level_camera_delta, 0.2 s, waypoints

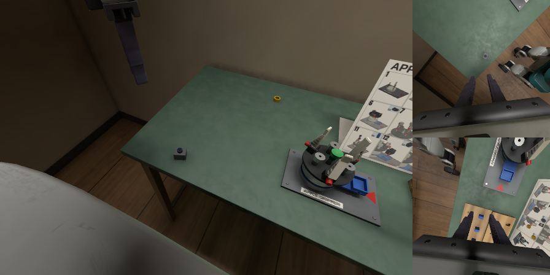R 545 362 112, -1 100 0, 31 1 95, 46. L -148 204 364, 0 100 0, 44 0 -90, 36. Base. Camera 511, 0 76 66, 100 0 0

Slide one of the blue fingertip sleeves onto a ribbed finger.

R529535494500509499500 L500500500 B500500500
